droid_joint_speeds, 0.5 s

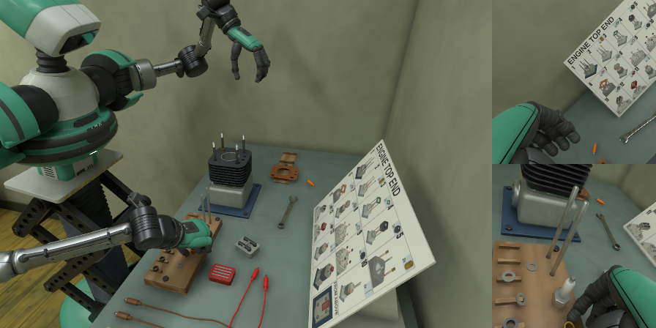R joints 48 58 -55 106 91 -54 -19, 454 -135 42, -17 17 -97, 57 82 5, 8, tips 15 30 125, 15 63 125, 7 44 75, -10 40 66, -21 39 60. L joints 100 57 -54 105 79 -97 34, 503 232 394, 0 0 -100, -99 17 0, 52, tips 15 -13 124, 21 -81 126, 4 -81 125, -13 -81 122, -27 -83 109. Torso joints 246. Base. Camera 730 -597 582, -24 84 -49, 96 27 -1

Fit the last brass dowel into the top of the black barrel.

[0.00, 0.00, 0.00, 0.00, 0.00, 0.00, 0.00, 1.00, 0.002, 0.012, -0.004, 0.002, -0.010, -0.003, 0.000, 0.000, -0.004, 0.000, 0.001, -0.003, 0.000, 0.000, -0.003, 0.00, 0.00, 0.00, 0.00, 0.00, 0.00, 0.00, 0.45, 0.000, 0.000, 0.000, 0.000, 0.000, 0.000, 0.000, 0.000, 0.000, 0.000, 0.000, 0.000, 0.000, 0.000, 0.000, 0.000, 0.000, 0.000, 0.000]
